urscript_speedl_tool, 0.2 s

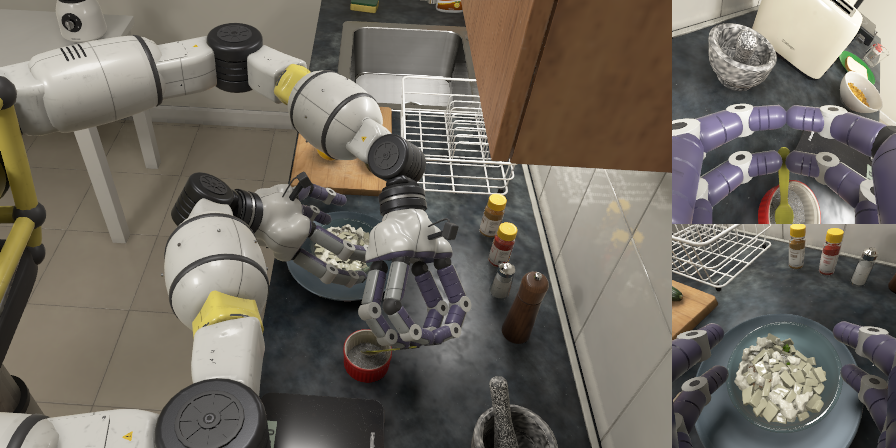R 42 899 866, 76 56 33, 40 0 -92, 133, tips 29 -86 236, 29 73 236, -29 88 234, -29 -88 235. L 165 862 569, 11 51 -85, -83 -43 -37, 0, tips 29 13 210, 29 -9 210, -29 -14 211, -29 15 211. Camera 987, 2 71 71, 100 -2 0

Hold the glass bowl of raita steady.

speedl(in_tool([0.000, 0.000, 0.000, 0.00, 0.00, 0.00]), a=5) # right
rq_move(85) # right
set_thumb([0.000, -0.007, 0.000]) # right
set_index([0.000, 0.000, 0.000]) # right
set_middle([0.000, 0.000, 0.000]) # right
set_ring([0.000, 0.000, 0.000]) # right
speedl(in_tool([-0.024, -0.042, -0.025, 0.17, -0.12, -0.25]), a=5) # left
rq_move(255) # left
set_thumb([0.000, 0.000, 0.000]) # left
set_index([0.000, 0.000, 0.000]) # left
set_middle([0.000, 0.000, 0.000]) # left
set_ring([0.000, 0.000, 0.000]) # left
